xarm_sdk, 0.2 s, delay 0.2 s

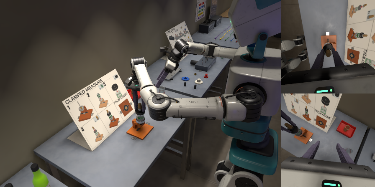R 538 -90 213, 45 14 -88, 30 -96 0, 74. L 547 131 166, 0 0 -100, 100 1 0, 33. Base. Camera 64 990 871, 41 -74 -53, -88 -47 -3
right.set_servo_cartesian([538.2, -90.3, 212.8, 179.9, -28.3, 17.2])
right.set_gripper_position(490)
left.set_servo_cartesian([546.7, 131.1, 165.6, -180.0, 0.1, 90.8])
left.set_gripper_position(221)
base.move(0.0, 0.0, 0.0)

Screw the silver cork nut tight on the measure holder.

right.set_servo_cartesian([538.3, -90.2, 213.0, 179.9, -28.3, 17.2])
left.set_servo_cartesian([547.0, 131.1, 165.6, -180.0, 0.1, 85.0])
left.set_gripper_position(2)
